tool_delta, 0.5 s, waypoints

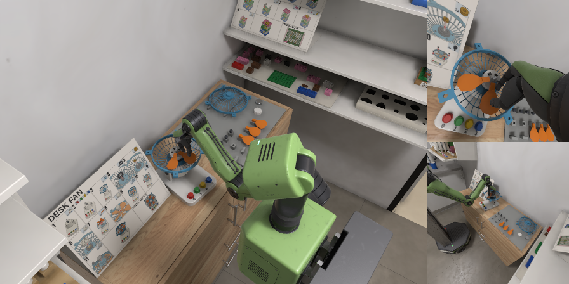R -102 1059 903, 17 98 -13, -62 20 76, 13, tips 15 26 125, 15 65 125, 6 43 74, -10 40 66. Base. Camera 2041, 1 74 67, 100 -1 0

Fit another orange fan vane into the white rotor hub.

R505491496500499497501t500500500i500502500m500500500r500501499 B500500500
